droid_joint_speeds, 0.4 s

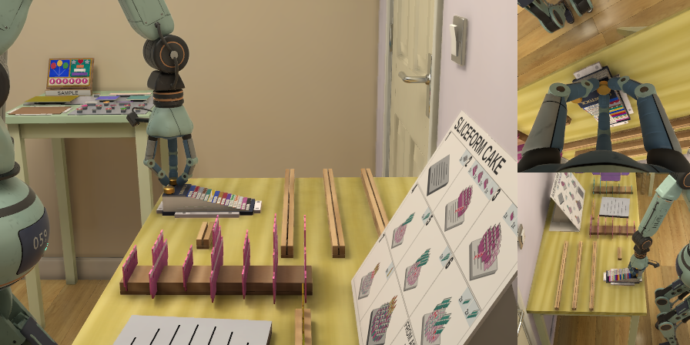R joints -22 14 134 -8 23 -7, 295 126 58, 0 0 -100, 81 58 0, 16, tips 0 -16 145, 14 7 146, -14 9 146. Torso joints 258. Base. Camera 543 -1264 463, -5 96 -27, 100 5 -2

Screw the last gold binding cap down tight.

[0.01, 0.00, 0.01, 0.01, -0.02, 1.96, 0.99, 0.000, 0.000, 0.000, 0.000, 0.000, 0.000, 0.000, 0.000, 0.000, 0.000, 0.000, 0.000, 0.000]
